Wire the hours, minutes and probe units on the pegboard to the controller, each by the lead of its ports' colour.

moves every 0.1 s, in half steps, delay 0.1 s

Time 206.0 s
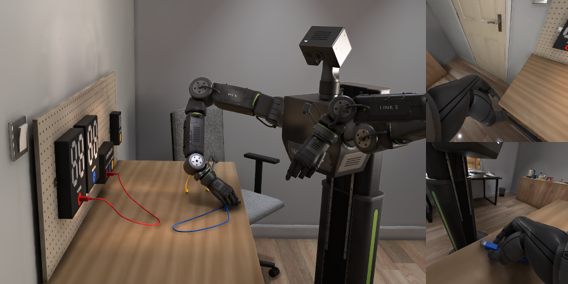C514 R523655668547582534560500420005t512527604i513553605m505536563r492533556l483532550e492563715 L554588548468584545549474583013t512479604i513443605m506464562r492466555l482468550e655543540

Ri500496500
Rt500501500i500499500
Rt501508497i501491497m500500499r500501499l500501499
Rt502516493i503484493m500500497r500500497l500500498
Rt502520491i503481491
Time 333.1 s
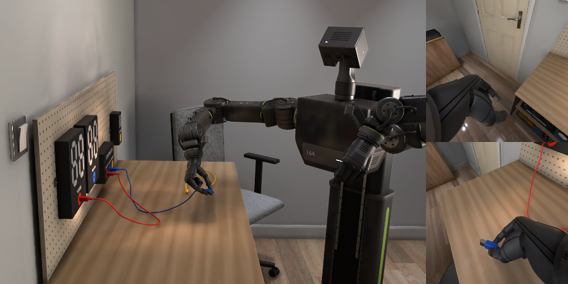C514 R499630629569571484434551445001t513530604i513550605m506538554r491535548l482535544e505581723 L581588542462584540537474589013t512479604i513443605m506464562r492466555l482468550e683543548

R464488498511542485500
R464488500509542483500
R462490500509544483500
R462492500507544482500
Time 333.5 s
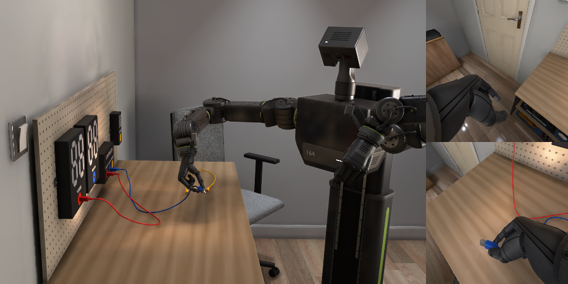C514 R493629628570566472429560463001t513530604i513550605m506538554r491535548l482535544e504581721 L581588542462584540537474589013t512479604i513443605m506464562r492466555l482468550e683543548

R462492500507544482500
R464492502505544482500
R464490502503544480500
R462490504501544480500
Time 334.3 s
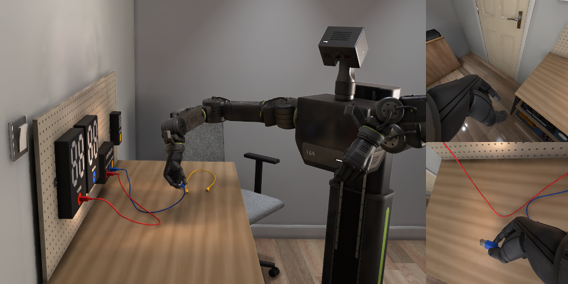C514 R478625627559551438438578506001t513530604i513550605m506538554r491535548l482535544e504580720 L581588542462584540537474589013t512479604i513443605m506464562r492466555l482468550e683543548

R462492504495542482500i501493498
R460494504493544482500
R462494504493544482500i501492498
R460494506491544481500i501493498r500500499l500500499
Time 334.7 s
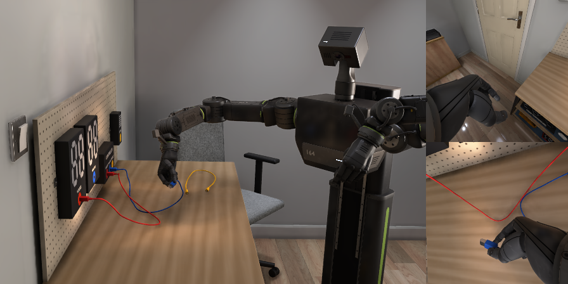C514 R470624627546543423451585518001t514530605i513550605m506538554r491536548l482535544e504580721 L581588542462584540537474589013t512479604i513443605m506464562r492466555l482468550e683543548

R460494506491544483500t500508497i501491497
R460494506489544483500t500507498i501493498
R460494504489544485500i501492497
R460494504487544485500t501509497i502491497
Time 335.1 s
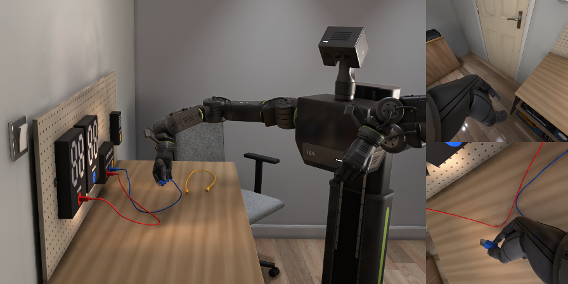C514 R462623628528534410466591524001t514530604i513550605m506538554r491535548l481535543e504580721 L581588542462584540537474589013t512479604i513443605m506464562r492466555l482468550e683543548

R458494503487544487500t500508498i501492498
R458494505485544487500
R458496505485544487500i501492497
R456496505483544489500t501509497i502490496
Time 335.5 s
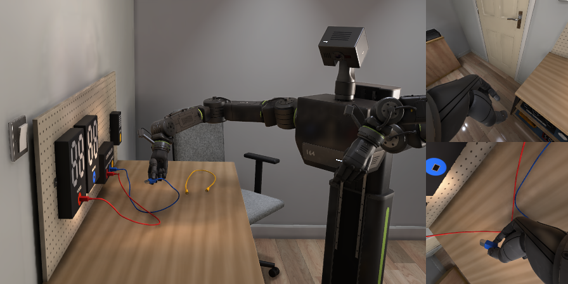C514 R455622628509526404479595524001t514530605i513550606m506538554r491535548l481535543e505581722 L581588542462584540537474589013t512479604i513443605m506464562r492466555l482468550e683543548

R454496503483544491500t501507498i501492497
R454496503483544491500t501509497i501491497m500500499
R452496503482544493500t501511496i502489496
R450498503480544493500t501513495i502488495r500501499
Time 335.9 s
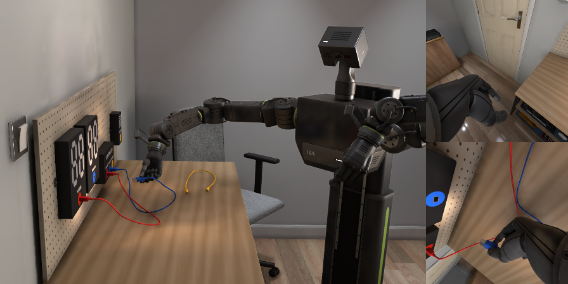C514 R446621628485517403491598518001t514530605i513550605m506538554r491535548l481535543e505581722 L581588542462584540537474589013t512479604i513443605m506464562r492466555l482468550e683543548

R446498503480544495500t501514495i502486495
R444498501480544497500t501515494i503485494
R440498500482542499500
R434498502486534499500e484506469
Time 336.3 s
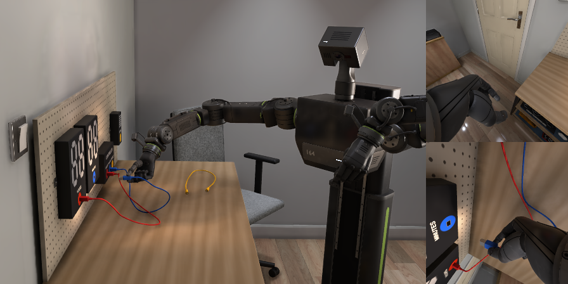C514 R436621629460507409498600508001t514531604i513550605m506538553r491536547l481535543e504582721 L581588542462584540537474589013t512479604i513443605m506464562r492466555l482468550e683543548

R432498502490524499500e482508463
R436498502e482506461
R448500501
R464500500
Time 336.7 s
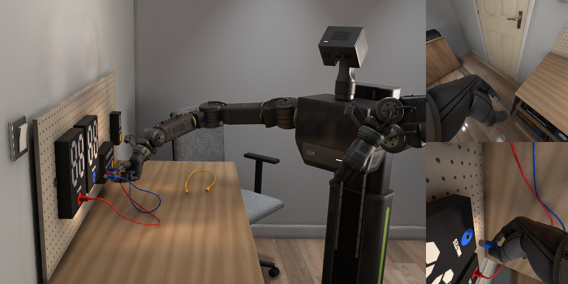C514 R423621629446501416500600501000t514531604i515550605m506538553r491536547l481535543e501584715 L581588542462584540537474589013t512479604i513443605m506464562r492466555l482468550e683543548

R478500501
R488498501t502512496i500486494
Rt502507498i499491497
Rt501505499i499493498
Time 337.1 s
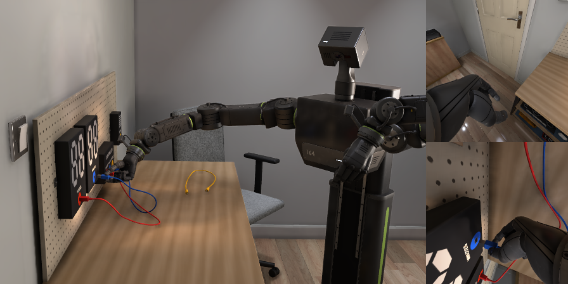C514 R418621629445501416500600501000t514531604i514550605m506538553r491536547l481535543e500585711 L581588542462584540537474589013t512479604i513443605m506464562r492466555l482468550e683543548

Rt501506498m500500501r500500501
hold
hold
hold
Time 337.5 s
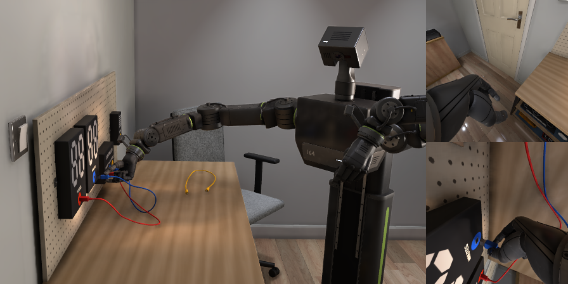C514 R417621629445501416500600501001t515530604i513550605m506538553r491536548l481535543e500585711 L581588542462584540537474589013t512479604i513443605m506464562r492466555l482468550e683543548

hold
R502498500498500500500
hold
hold
hold
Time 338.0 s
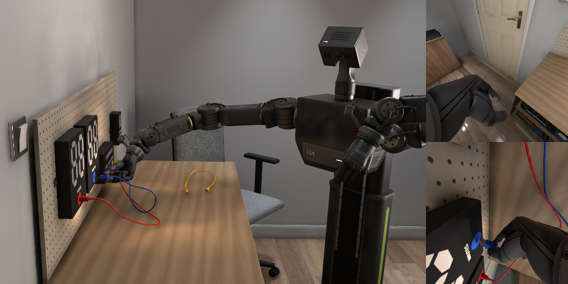C514 R417621629445500416500600500001t515530604i513550605m506538554r491536548l481535543e500585711 L581588542462584540537474589013t512479604i513443605m506464562r492466555l482468550e683543548

R498498502502492500500
R496498502502486500500
R492498502500482500500
R494498502500482500500
R496500502t499506498l501500501
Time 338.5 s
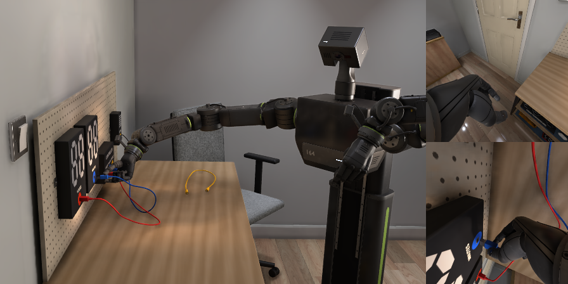C514 R417621629451501413500600501001t515530604i513550605m506538554r491536548l481535543e499586709 L581588542462584540537474589013t512479604i513443605m506464562r492466555l482468550e683543548

R498498500
R496498500
R496498502
hold
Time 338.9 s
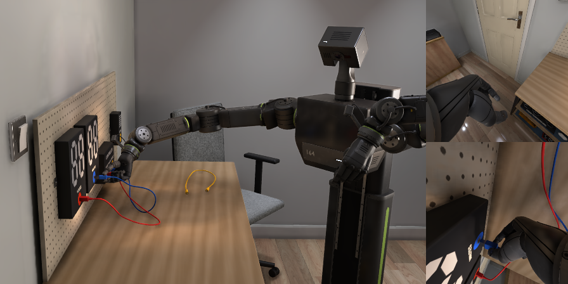C514 R416621629455501411500600501002t514530604i513550605m506538554r491536548l482535544e499587707 L581588542462584540537474589013t512479604i513443605m506464562r492466555l482468550e683543548

R498498500
hold
hold
hold
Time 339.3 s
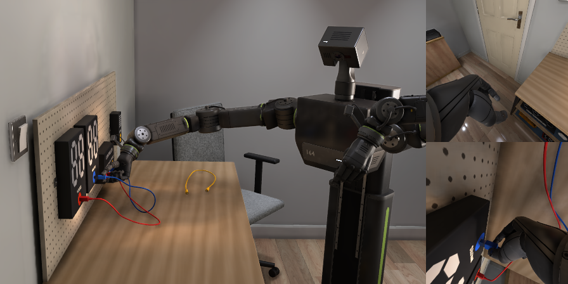C514 R415621629455501411500600501002t513530604i513550605m506538554r491536548l482535544e499587707 L581588542462584540537474589013t512479604i513443605m506464562r492466555l482468550e683543548

hold
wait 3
R502498502
R504498502
R506496504
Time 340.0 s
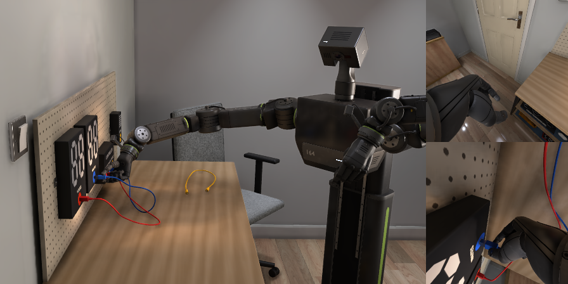C514 R415621629455501411500600501002t513530604i513550605m506538554r491536548l482535544e499587707 L581588542462584540537474589013t512479604i513443605m506464562r492466555l482468550e683543548

R504496504
hold
R500498502
hold
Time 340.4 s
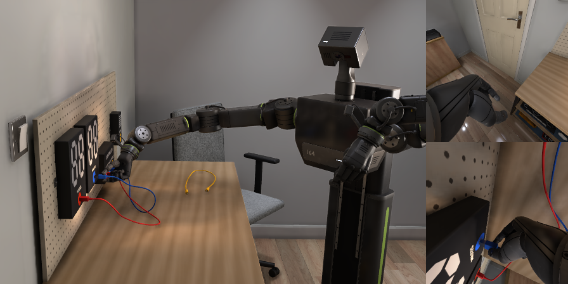C514 R415621629455501411500600501002t513530604i513550605m506538554r491536548l482535544e499587707 L581588542462584540537474589013t512479604i513443605m506464562r492466555l482468550e683543548

R498498500
R498498500
hold
hold
